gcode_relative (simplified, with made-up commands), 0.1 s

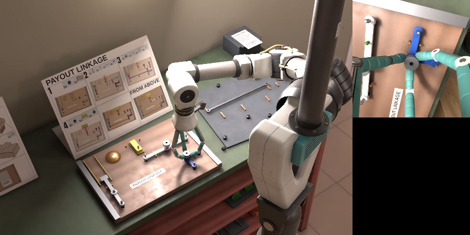R 425 -103 54, 0 1 -100, -83 56 0, 18, tips 0 -16 199, 16 5 199, -14 4 199. Base. Camera -371 800 1395, 49 -53 -70, -76 -65 -4

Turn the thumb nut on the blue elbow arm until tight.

G91 G1 X-0.6 Y-0.6 Z0.9 A-0.2 B-0.4 C-4.7 S3.3
M100 (thumb) 0.0 1.9 0.0
M100 (index) -3.3 -0.9 -1.0
M100 (middle) 1.5 -1.1 -0.1
